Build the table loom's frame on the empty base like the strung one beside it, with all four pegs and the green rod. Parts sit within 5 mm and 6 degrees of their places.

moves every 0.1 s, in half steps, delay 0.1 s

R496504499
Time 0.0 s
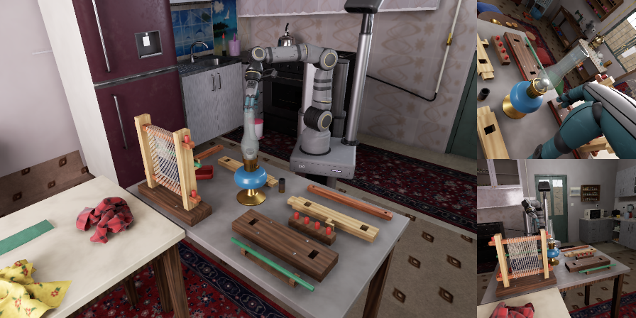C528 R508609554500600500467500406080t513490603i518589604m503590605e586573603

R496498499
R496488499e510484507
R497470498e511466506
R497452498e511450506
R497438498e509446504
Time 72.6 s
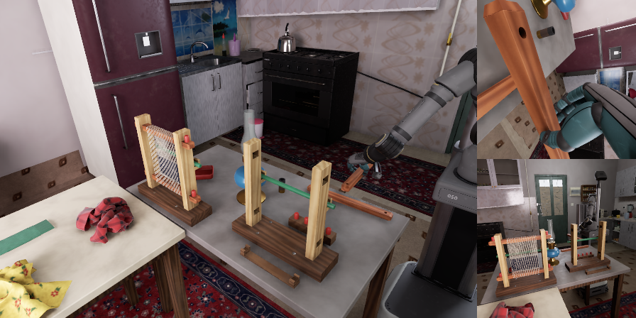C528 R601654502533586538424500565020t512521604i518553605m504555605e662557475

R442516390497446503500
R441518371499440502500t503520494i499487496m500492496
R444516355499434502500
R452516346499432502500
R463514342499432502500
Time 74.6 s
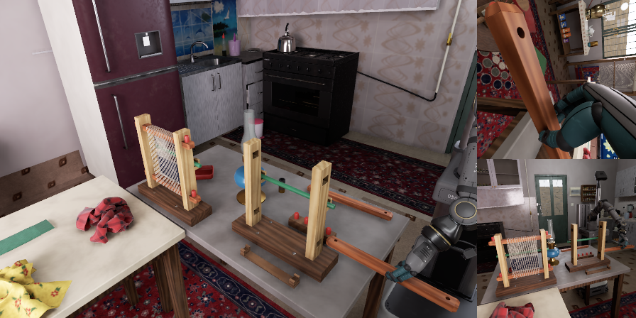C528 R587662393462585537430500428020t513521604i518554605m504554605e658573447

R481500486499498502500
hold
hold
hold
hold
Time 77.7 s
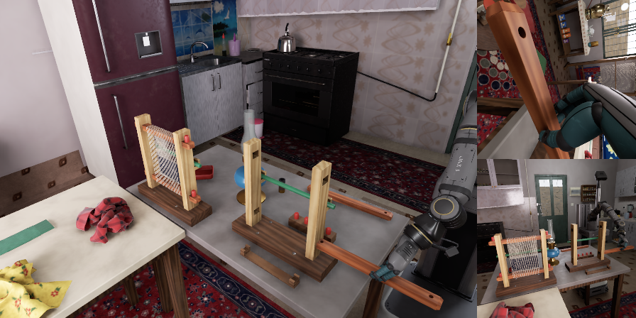C528 R579662394463586536431500428020t513521604i518554605m504555604e654576448

hold
R502502501
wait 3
R491502508
R481502518
R467502532e483502520
R456502544
R444502555
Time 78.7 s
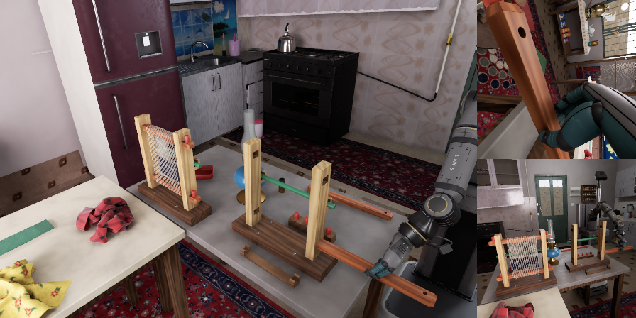C528 R575662397463586536431500428020t513521604i518554605m504554604e653576449

R433502564
R425502570
R424500572
R429502568
R437500559
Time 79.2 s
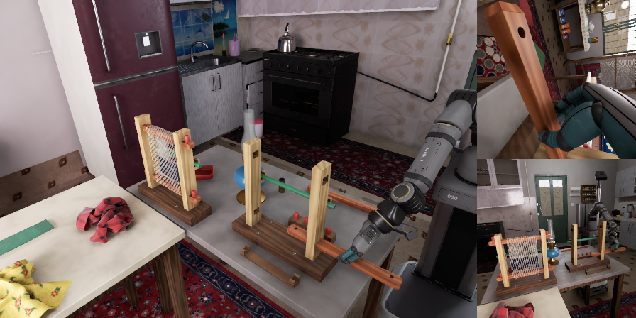C528 R561662411463586536431500428020t513521604i518554605m504555604e647578456

R449502549
R460502539502500501500
R472502529
R483500517
hold
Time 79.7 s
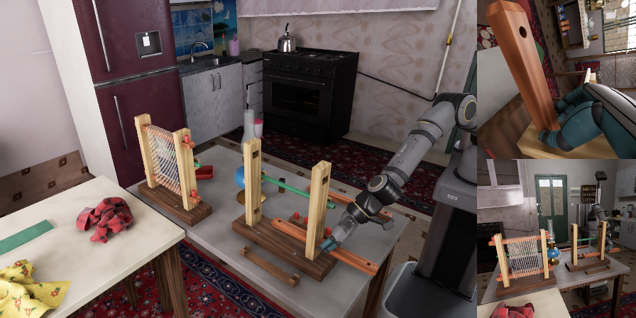C528 R552662420462585536431500428020t513521604i518554605m504555604e642582461

R497500503
hold
hold
Rt500511498i500493498m500497499
Rt501500500i500499500m500499500
Rt500499500i500501500m500501500
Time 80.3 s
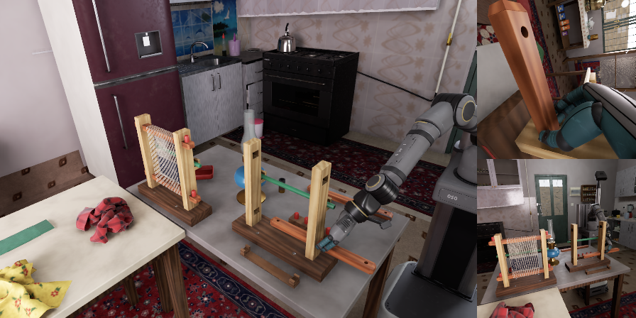C528 R551662420462585536431500428021t513521604i518554605m504555604e642582462

Rt500499500i500502500m500502500
Rt500499500i500502500m500503500
Rt500498500i500503500m500503500
Rt500492499i500510499m500508500
Rt500491500i500512500m500510501
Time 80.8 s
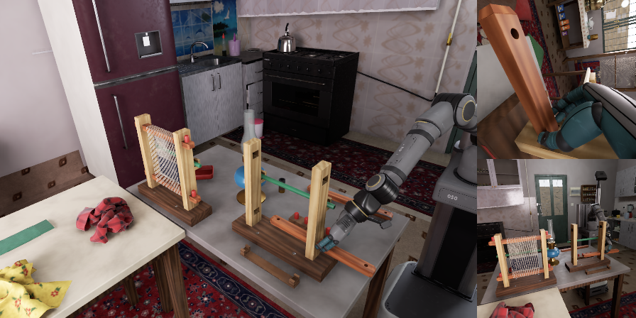C528 R551661420462585536431500428026t513518605i518557606m504558605e642582462

Rt500493500
Ri500505500m500505500
hold
hold
R508504494m500501500
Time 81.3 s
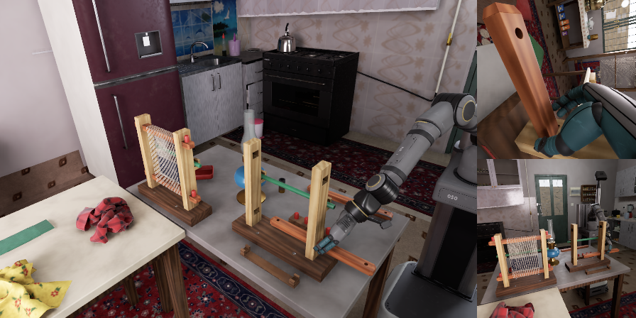C528 R551662420462585536431500428045t513510605i518568605m504568605e642582462

R523504480
R543504460498498499500
R561502442e525478474
R572502433
R576502428498500499500
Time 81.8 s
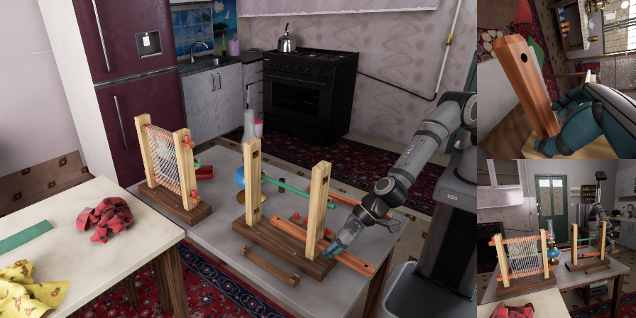C528 R557662415462586535431500427046t513510605i518569605m504569605e644580459

R572504433
R564504442497500497500
R551504454
R536502468
R523502480
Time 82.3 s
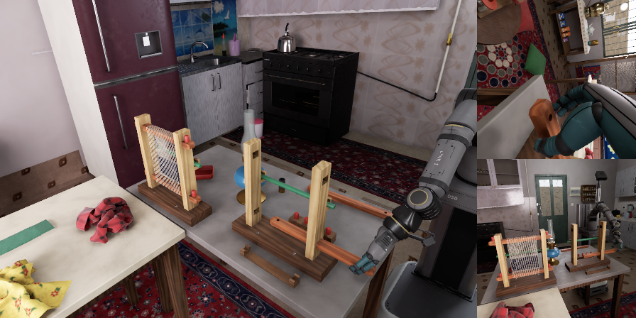C528 R571662402463586534432500427046t513510605i518569605m504569605e650577452

hold
hold
hold
hold
hold
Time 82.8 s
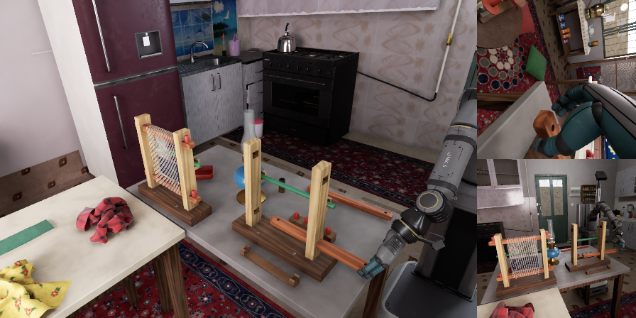C528 R574662399463587534432500427046t513510605i518569605m504569605e652576451

Rt500505500i500495500m500495500
hold
Rt500505500i500495500m500495500
Rt500505500i500495500m500495500
Rt500504500i500495500m500495500
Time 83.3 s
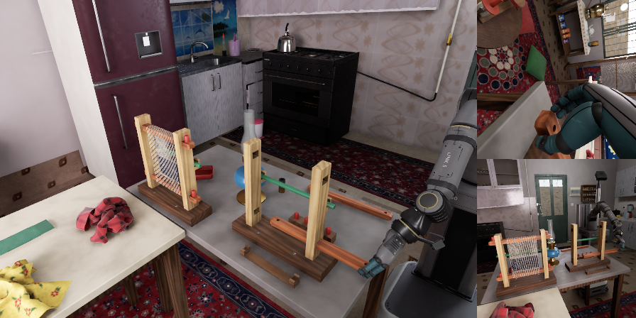C528 R574662399463587534432500427037t513514605i518564605m504564605e652576451

Rt500504500i500495500m500495500
Rt500505500i500495500m500495500
Rt500505500i500495500m500495500
Rt500505500i500495500m500495500
Rt500501500i500495500m500495500
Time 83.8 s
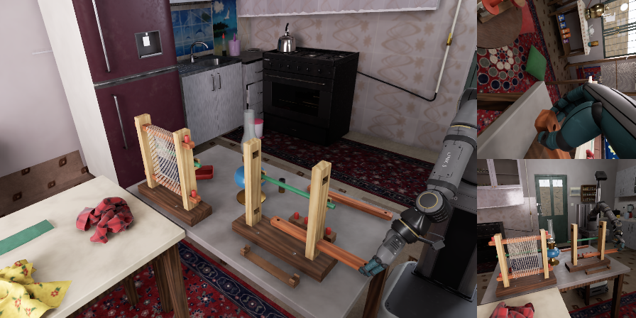C528 R574662399463587534432500427024t513520605i518557605m504557605e652576451

Rt500505498i500498499m500499499
Rt501513497i500494498m500498499
Rt502521494i499491497m500496498
Rt502520494i499489497m500494498
R497502503i499488496m500493497
R491502508i500487496
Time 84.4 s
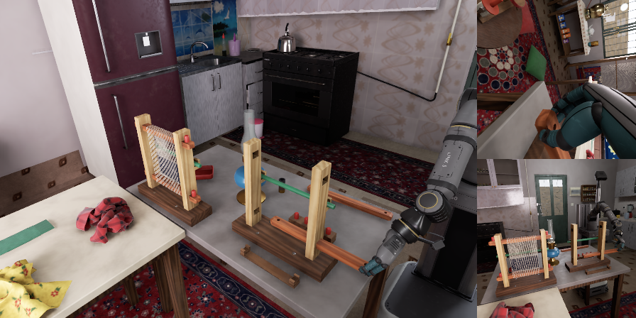C528 R574662399463587534432500427021t513522604i517555605m504556605e652576451

R481500515
R473500522t501519494
R468500528
R467502532
R468502530
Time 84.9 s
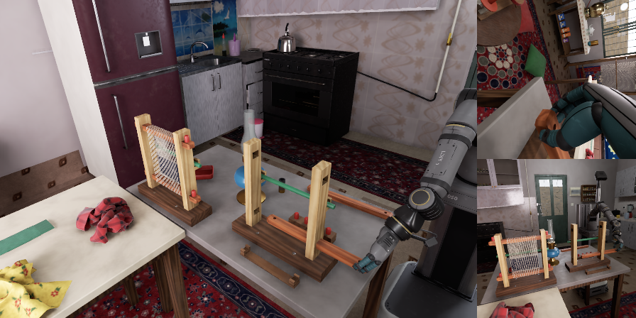C528 R570662402464587534432500427020t513522604i518555605m503555605e650577453

R471502527
R477502520
R485502514
R492502509
hold
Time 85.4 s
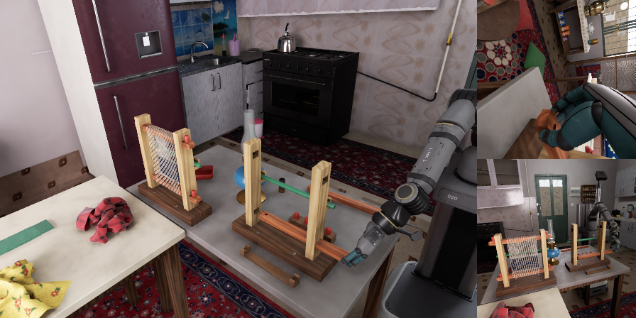C528 R565662407464587534432500427020t513522604i518555605m503555605e648578455

hold
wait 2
R499504502
R496504505
R493506508
R489504509
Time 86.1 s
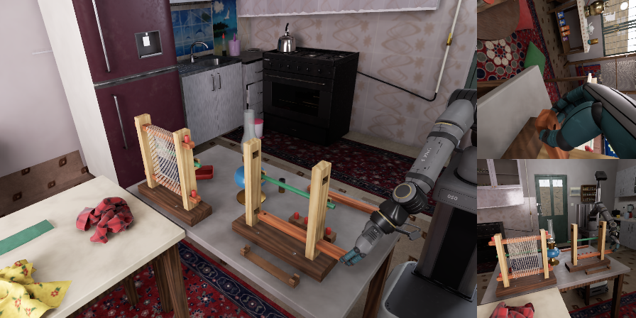C528 R564662408463587534432500427020t513522604i518555605m503555605e648578456

R488504511
R488502511
R489502512
R489502512
R488502511
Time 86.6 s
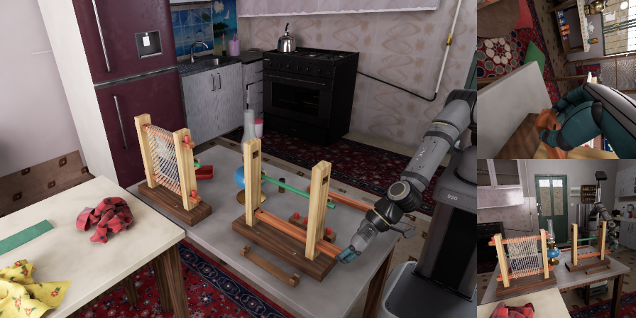C528 R562662410463587534432500427020t513522604i518555605m503555605e647578457

R488504511
R491502508
hold
R499502502
hold
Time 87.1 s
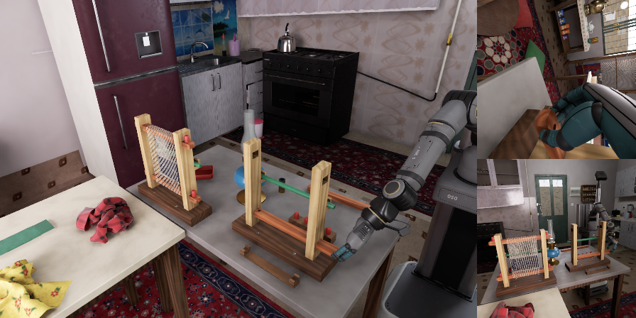C528 R560662412464587534432500427020t513522604i518555605m503555605e646579458

hold
R493502508
R485502514
R476502521
R471502527
R468502530
R468502530
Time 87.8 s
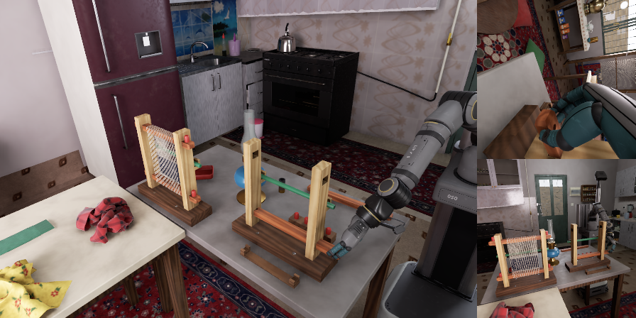C528 R557662415464587534432500427020t513522604i518555605m503555605e644580459

R472502526
R479502521
R485502514
R489502509
hold
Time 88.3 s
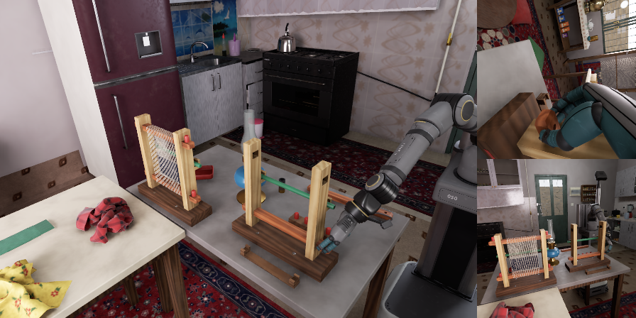C528 R551662420464587534432500427020t513522604i518555605m503555605e641582463

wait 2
Rt501514496i499490497m500495498
Rt500505499i500497499m500498499
Rt500499500i500501500m500501500
Rt500499500
Rt500499500i500502500m500502500
Rt500498500i500502500m500503500
Rt500495500i500506500m500506500
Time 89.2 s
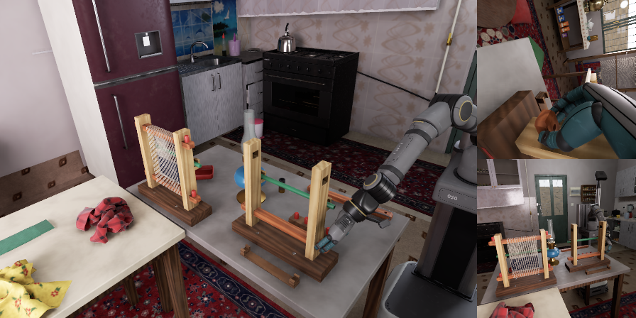C528 R551662420463587534432500427025t513519605i518557605m503557605e641583463

Rt500491500i500509500m500509500
Rt500493500
Rt500496500
hold
hold
R502500501
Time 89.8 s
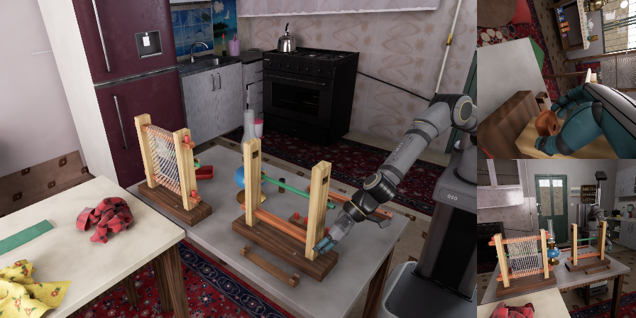C528 R551662420463587534432500427042t513512605i518566605m503567605e641583463

R504492498
R508482494500498500500
R515468489
R522460493
R533456513504496498500e522450527
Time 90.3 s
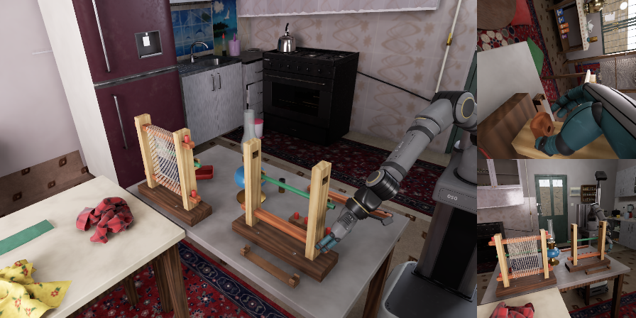C528 R552658419463587534432500426042t513512605i518566605m503567605e642581464

R544458541504492495500
R555464580507488492500
R565472611508486491500
R572480630508486491500
R574490637505488491500
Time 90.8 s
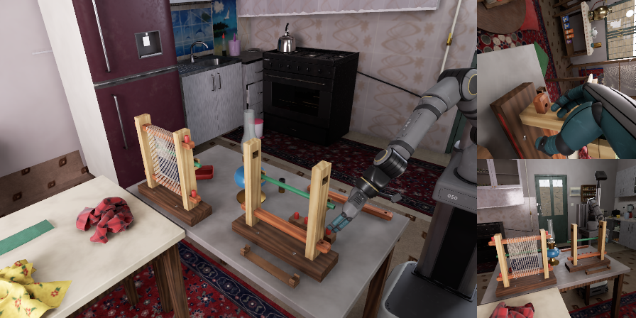C528 R562650432464587535437505422042t513512605i518566605m503567605e649568473

R574502637502490491500
R574514637
R574528637498496496500
R574540634
R572552630496502502500
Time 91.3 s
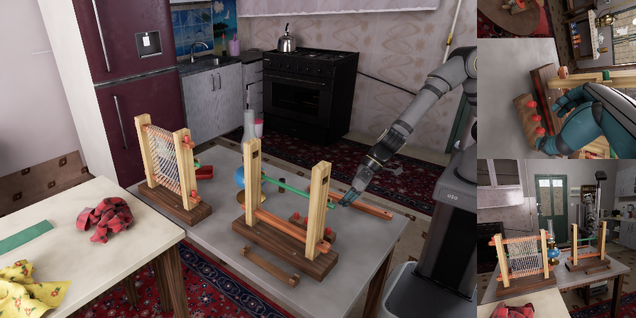C528 R578651461465588533443508418042t513512605i518566605m503567605e662556487

R569560624495506503500
R564562615495508506500
R556560605496510507500
R547554589498508509500
R539546571499508507500
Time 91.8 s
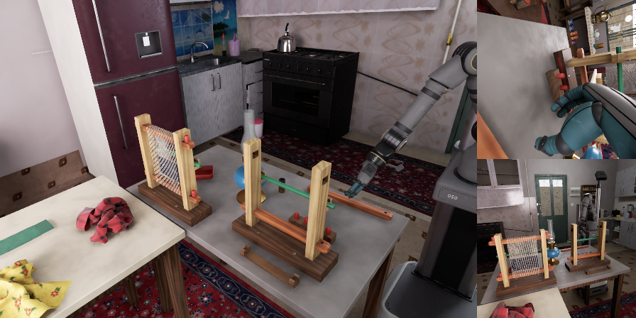C528 R592662485463587531439503421042t513512605i518566605m503567605e666554490

R527534551499506504500
R519526536500504503500
R510516519
hold
hold
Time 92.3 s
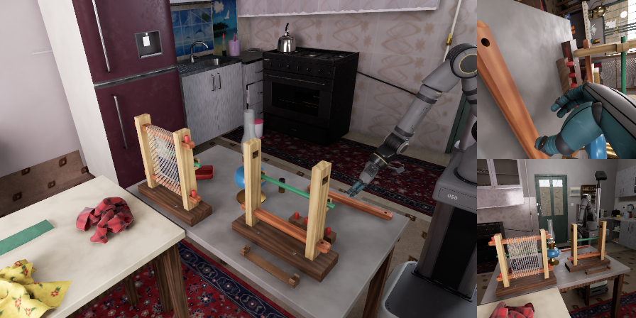C528 R596668495461586532437500423042t513512605i518566605m503567605e663556493

hold
hold
hold
R497502497
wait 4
R500512497t500499500i499501500m500501500
R500520497500502500500
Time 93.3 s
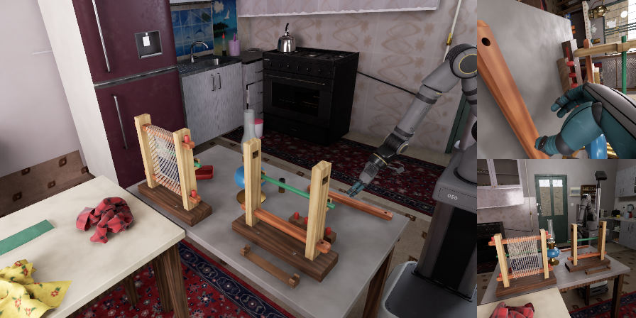C528 R596668495461586532437500423042t513512605i518566605m503567605e663556493

R501532496
R503540497498502499500i500501500
R503546497
R501548498
R498544499
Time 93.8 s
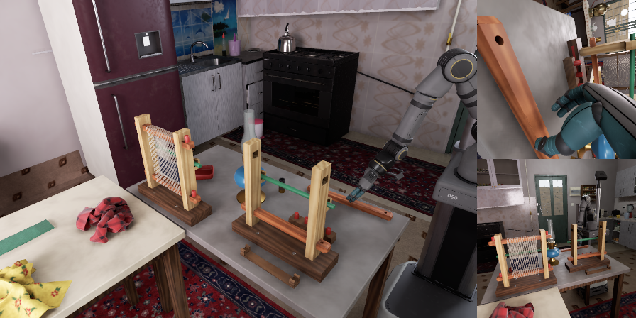C528 R597675494462587532436500423044t513511605i517568605m503568605e658560493

R500538500
R500528500
R500518500
R498510499
hold
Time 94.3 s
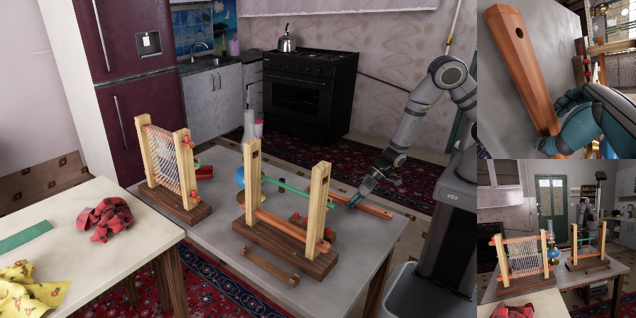C528 R597681494462587532436500423044t513511605i518568605m503568605e652565494

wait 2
Rt500503500i500497500m500497500
Rt500505500i500495500m500495500
Rt500505500
Rt500505500i500495500m500495500
Rt500504500i500495500m500495500
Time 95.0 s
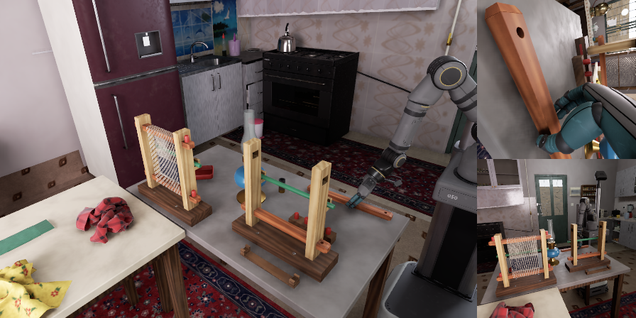C528 R597681494462587532436500423035t513515605i517563605m503563605e652565494

Rt500504500i500495500m500495500
Rt500504500i500495500m500495500
Rt500505500i500495500m500495500
Rt500505500i500495500m500495500
Rt500499500i500495500m500495500
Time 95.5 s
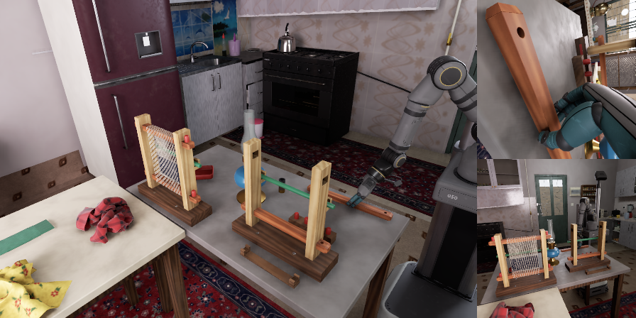C528 R597681494462587532436500423024t513520605i517556605m503556605e652565494

Rt500505499i500497499m500499499
Rt501514496i500493497m500497498
Rt502523493i500490496m500496498
Rt502523493i500488496m500494498
Ri499487496m501493498
R501496498
R501486498
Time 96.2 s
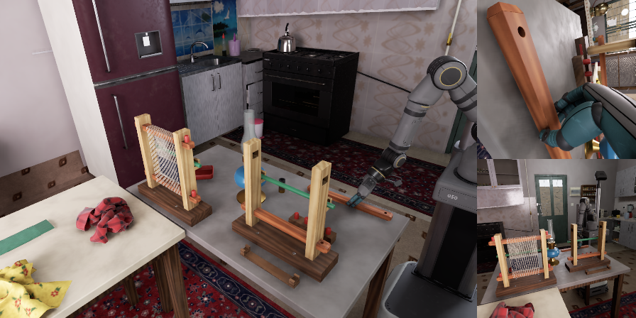C528 R597681494462587532436500423020t513522604i518555605m503555605e652565494

R500474500
R498460499
R498448499
R498438499
R500438500
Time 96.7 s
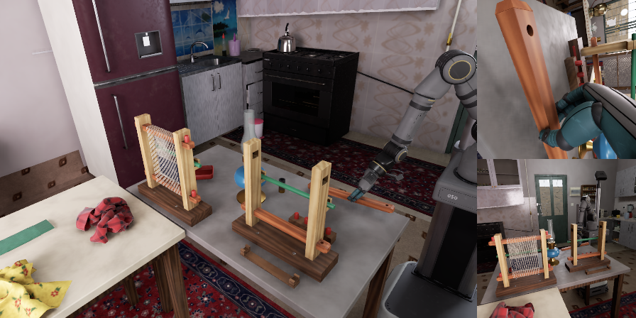C528 R597674494462587532436500423020t513522604i517555605m504555605e657560493

R500444500
R500456500
R498468499
R500482500
hold
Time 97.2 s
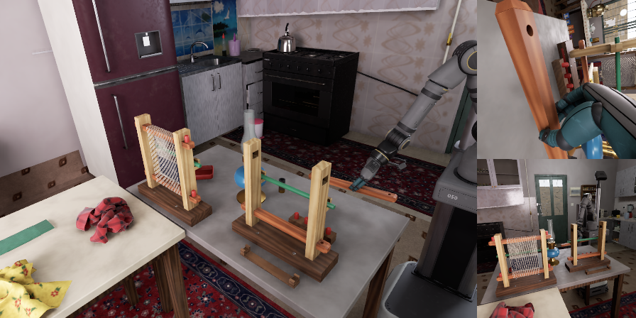C528 R597663494462587532436500423020t513522604i517555605m504555605e667554492

hold
R498502499
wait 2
R489498482501498498500
R479492463503496497500
R463486439507494495500
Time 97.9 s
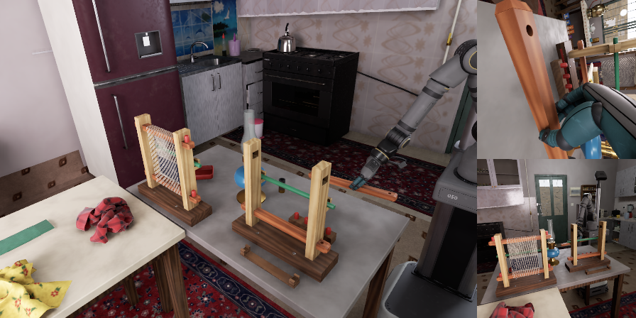C528 R596662493462587532436501423020t513522604i517555605m504555605e668553491

R454480419508492494500
R447472397509490492500
R444464379511490494500m500492497
R449454367511492496500
R456448363510494498500
